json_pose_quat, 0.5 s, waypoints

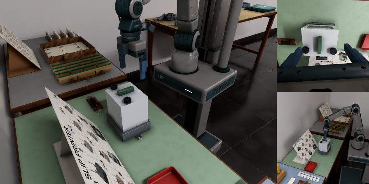R 475 73 278, 0 0 -100, 0 100 0, 110. Base. Camera 871 596 610, -52 -65 -55, -77 64 -2
{"arm": {"position": [0.475, 0.073, 0.278], "rotation": [0.001, 0.000, -1.000, 0.000], "gripper": 0.110}, "base": [0.000, 0.000, 0.000]}

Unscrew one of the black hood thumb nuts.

{"arm": {"position": [0.474, 0.075, 0.278], "rotation": [0.000, 0.000, -1.000, 0.000]}, "base": [0.004, 0.000, -0.025]}
